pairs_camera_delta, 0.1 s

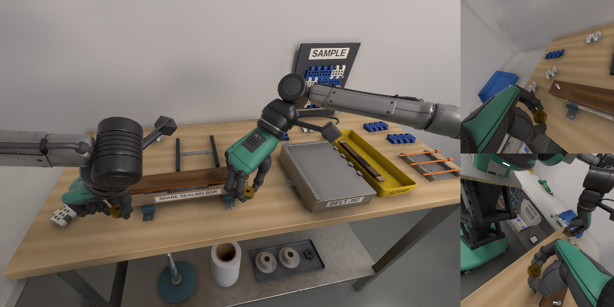R 37 82 454, -3 78 63, -82 34 -46, 21, tips 15 26 124, 23 63 125, 7 63 125, -9 40 59, -21 40 53. L -220 109 409, -3 77 64, 90 29 -31, 22, tips 15 -26 124, 24 -64 126, 6 -63 125, -10 -41 58, -21 -40 53. Base. Head -12 31. Camera 1295, 3 -77 -63

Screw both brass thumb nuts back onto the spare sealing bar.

R: position x=-3 y=-35 z=-7 rotation rx=+0.0 ry=+0.7 rz=+0.5 grip=-15 thumb thumb_x=+2 thumb_y=+17 thumb_z=-5 index index_x=-1 index_y=-8 index_z=-3 middle middle_x=-1 middle_y=-9 middle_z=-4 ring ring_x=-1 ring_y=+1 ring_z=-1 little little_x=+0 little_y=+1 little_z=-1 | L: position x=-1 y=-35 z=-4 rotation rx=-0.1 ry=-4.3 rz=-3.5 grip=-15 thumb thumb_x=+1 thumb_y=-16 thumb_z=-4 index index_x=-1 index_y=+8 index_z=-2 middle middle_x=+0 middle_y=+8 middle_z=-3 ring ring_x=+0 ring_y=+0 ring_z=+0 little little_x=+0 little_y=-1 little_z=-1 | base forward=+0 left=+0 turn_left=+0.0
